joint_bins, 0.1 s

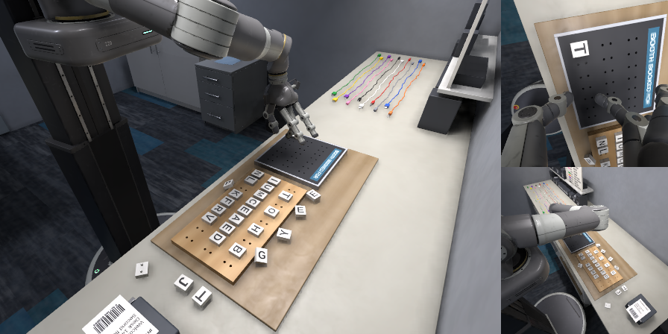R joints 11 101 69 104 92 -89 -32, 461 335 872, 13 -1 -99, 92 -38 12, 37, tips 0 -31 176, 30 121 160, 0 29 178, -30 119 161. Torso joints 977. Camera 755 -492 1373, -36 71 -60, 90 44 -2

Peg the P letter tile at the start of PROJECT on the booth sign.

139 125 119 148 112 125 159 63 128 128 128 128 128 128 128 128 128 128 128 128 129
